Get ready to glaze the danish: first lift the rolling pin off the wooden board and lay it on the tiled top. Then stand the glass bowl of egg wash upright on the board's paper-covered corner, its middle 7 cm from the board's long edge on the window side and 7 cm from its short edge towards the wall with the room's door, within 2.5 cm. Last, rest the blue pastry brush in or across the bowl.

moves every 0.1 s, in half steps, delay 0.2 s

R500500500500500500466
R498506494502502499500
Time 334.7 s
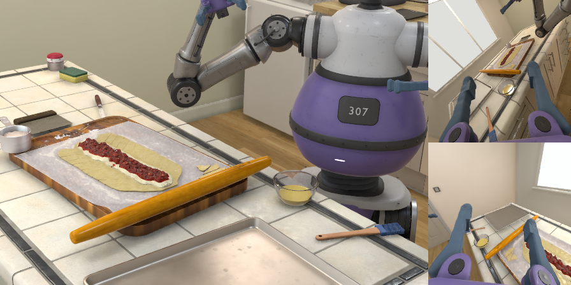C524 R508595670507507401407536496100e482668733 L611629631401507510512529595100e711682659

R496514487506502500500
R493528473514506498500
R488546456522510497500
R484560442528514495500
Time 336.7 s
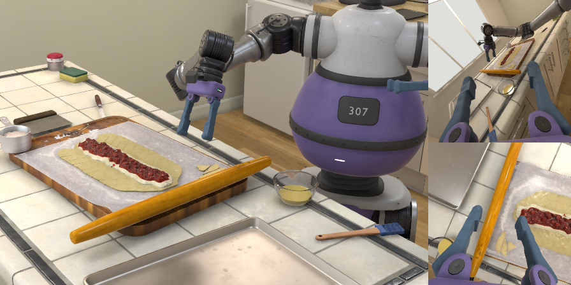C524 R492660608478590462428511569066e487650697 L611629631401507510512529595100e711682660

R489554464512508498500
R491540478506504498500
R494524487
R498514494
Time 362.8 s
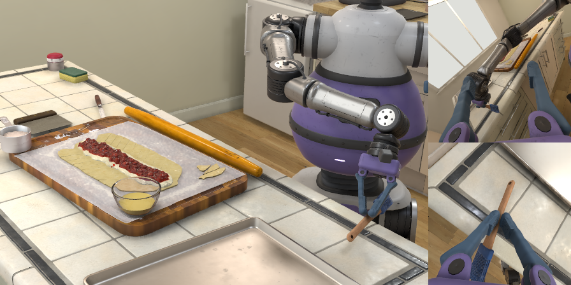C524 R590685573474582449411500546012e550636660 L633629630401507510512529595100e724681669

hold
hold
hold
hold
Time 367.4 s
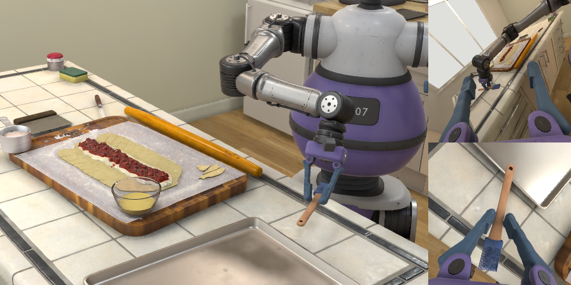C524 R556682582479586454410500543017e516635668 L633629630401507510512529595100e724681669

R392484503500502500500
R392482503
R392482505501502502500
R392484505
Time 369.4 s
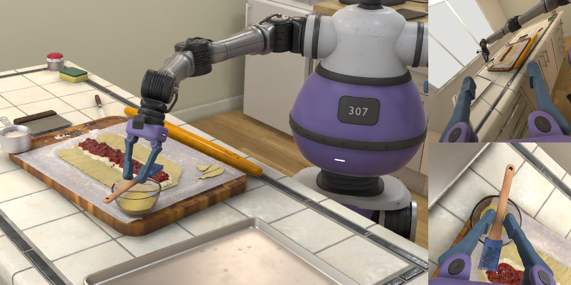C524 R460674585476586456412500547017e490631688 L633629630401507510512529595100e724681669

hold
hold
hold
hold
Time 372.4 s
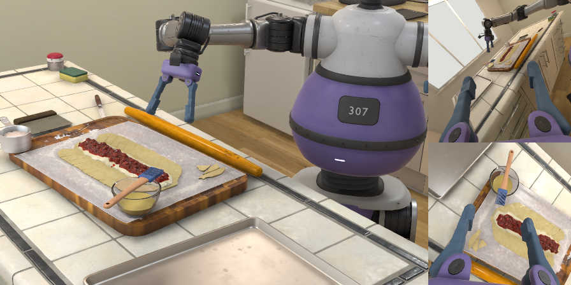C524 R478646616476587456412500547090e474623715 L633629630401507510512529595100e724681669

done
